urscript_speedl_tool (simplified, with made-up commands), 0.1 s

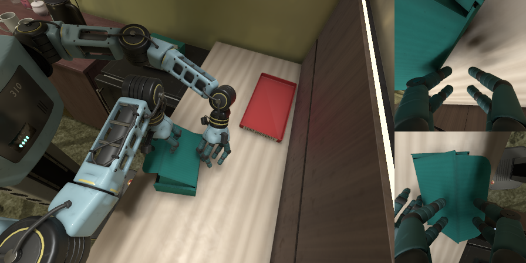R -83 522 285, 8 100 -1, -99 8 14, 44, tips 19 -31 132, 19 29 131, -19 30 130, -19 -30 131. L 78 607 274, -7 87 -50, 88 29 38, 26, tips 19 21 131, 19 -21 131, -19 -20 131, -19 20 131. Base. Camera 1534, 4 84 54, 100 -4 0

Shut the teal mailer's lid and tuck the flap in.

right: speedl(in_tool([0.003, -0.006, -0.032, 0.28, 0.02, 0.03]), a=5)
right: rq_move(156)
right: set_thumb([0.000, 0.000, 0.000])
right: set_index([0.000, 0.000, 0.000])
right: set_middle([0.000, 0.000, 0.000])
right: set_ring([0.000, 0.000, 0.000])
left: speedl(in_tool([0.000, 0.000, 0.000, 0.00, 0.00, 0.00]), a=5)
left: rq_move(192)
left: set_thumb([0.000, 0.000, 0.000])
left: set_index([0.000, 0.000, 0.000])
left: set_middle([0.000, 0.000, 0.000])
left: set_ring([0.000, 0.000, 0.000])
set_base([0.000, 0.000, 0.00])
